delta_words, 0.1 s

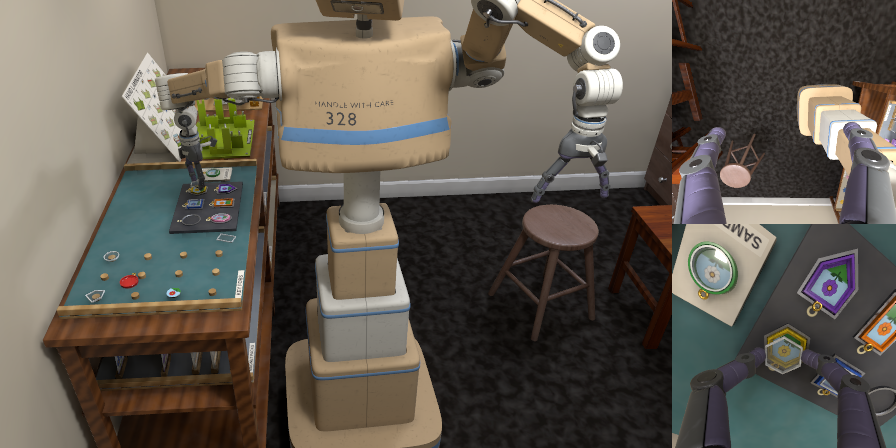R -465 1018 1677, 0 100 0, 55 0 -84, 37, tips 0 -28 146, 0 26 147. L 481 685 1064, 0 100 0, -99 0 -11, 126, tips 0 75 146, 0 -74 147. Base. Camera 1070, -1 58 82, 100 1 0

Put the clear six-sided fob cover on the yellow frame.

R near 1 close 4t500501500i500497500 L tipaway 0 B500500500
